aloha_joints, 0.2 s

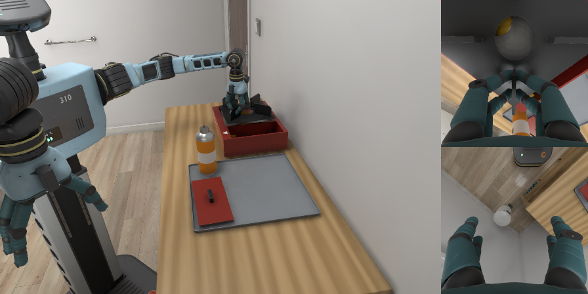R joints 128 33 -113 73 -60 98 126, 529 -208 351, 0 0 -100, 0 100 0, 112, tips 19 -66 131, 19 66 131, -19 66 131, -19 -66 131. L joints 114 110 -104 86 -98 97 -22, 281 651 155, 1 0 -100, 100 3 1, 0, tips 18 7 130, 19 -8 130, -19 -8 130, -19 7 130. Torso joints 747. Camera 955 -316 685, -54 67 -52, 80 60 -5
[1.983, 1.920, -1.817, 1.504, -1.716, 1.694, -0.382, 0.00, 0.018, 0.007, 0.130, 0.019, -0.008, 0.130, -0.019, -0.008, 0.130, -0.019, 0.007, 0.130, 2.230, 0.581, -1.980, 1.278, -1.050, 1.712, 2.191, 1.00, 0.019, -0.066, 0.131, 0.019, 0.066, 0.131, -0.019, 0.066, 0.131, -0.019, -0.066, 0.131, 0.747]

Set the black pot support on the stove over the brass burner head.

[1.955, 1.964, -1.784, 1.427, -1.749, 1.681, -0.507, 0.00, 0.018, -0.019, 0.113, 0.019, 0.029, 0.100, -0.019, 0.030, 0.100, -0.019, -0.029, 0.101, 2.229, 0.582, -1.981, 1.277, -1.051, 1.712, 2.189, 1.00, 0.019, -0.066, 0.131, 0.019, 0.066, 0.131, -0.019, 0.066, 0.131, -0.019, -0.066, 0.131, 0.747]
